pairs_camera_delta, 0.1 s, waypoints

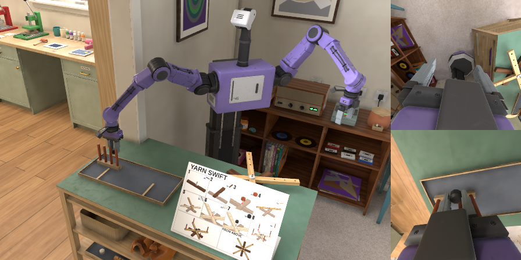R -427 105 1770, -3 87 50, 91 23 -34, 29. L 754 -58 1701, -3 87 49, -78 29 -56, 94. Base. Camera 1075, 3 -87 -50

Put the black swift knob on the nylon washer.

R: position x=+21 y=-43 z=-35 rotation rx=+0.8 ry=-5.7 rz=-3.6 grip=-12 | L: position x=+0 y=-1 z=+0 rotation rx=+0.0 ry=+0.4 rz=+0.0 | base forward=+0 left=+0 turn_left=+0.0
